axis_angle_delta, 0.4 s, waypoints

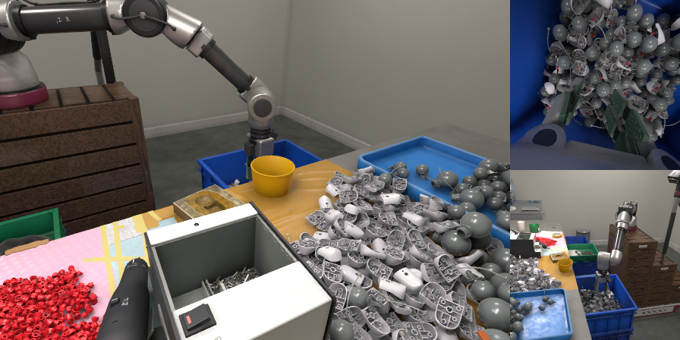R 669 532 633, 0 0 -100, 100 4 0, 50. Camera 1377 51 1131, -73 48 -48, 53 84 3

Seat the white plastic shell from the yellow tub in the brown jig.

position: 0.0 0.0 6.9; rotation: 0.02 -0.03 1.00 8.7
